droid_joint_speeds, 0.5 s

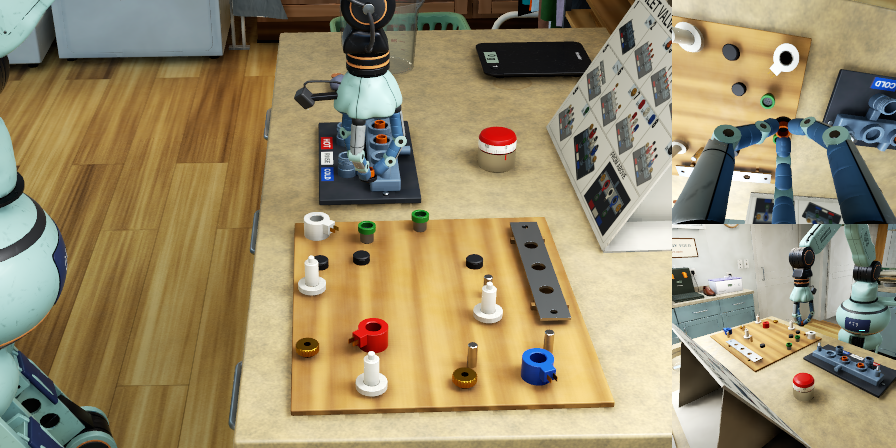R joints 16 31 89 2 53 -69, 515 -154 976, 0 0 -100, 63 77 0, 12, tips 0 -15 146, 12 7 146, -12 6 146. Torso joints 287. Base. Camera 38 -1484 1697, 26 82 -50, 95 -31 -2

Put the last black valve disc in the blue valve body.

[-0.44, 0.17, -0.38, -0.07, 0.20, 0.75, 1.00, 0.000, 0.000, 0.000, 0.000, 0.000, 0.000, 0.000, 0.000, 0.000, 0.000, 0.000, 0.000, 0.000]
